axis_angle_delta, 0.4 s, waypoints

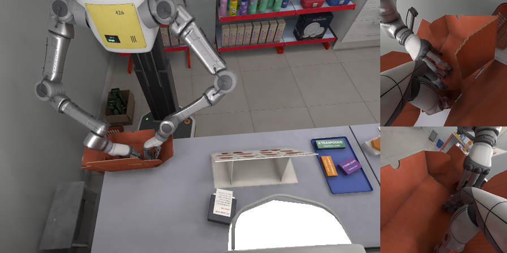R 535 0 816, 10 5 -99, -11 99 4, 101, tips 9 -10 133, 25 106 136, 5 108 136, -12 114 131. L 532 147 847, 43 7 -90, -19 98 -1, 0, tips 17 -42 134, 25 -56 135, 7 -57 134, -11 -57 131. Base. Camera 943 476 1886, -51 -13 -85, -13 99 -7

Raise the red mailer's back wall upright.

right position: 0.0 -0.1 -0.8; rotation: -0.87 0.43 -0.23 1.1; gripper: 8.5; thumb: 0.2 1.2 0.3; index: 0.0 -0.5 0.1; middle: 0.1 0.1 0.1; ring: 0.0 0.0 0.0
left position: -1.0 -0.2 -1.5; rotation: 0.30 -0.95 0.08 6.2; thumb: 0.0 -1.7 -0.7; index: -0.2 0.8 -0.3; middle: 0.0 0.4 -0.1; ring: 0.0 0.1 0.0
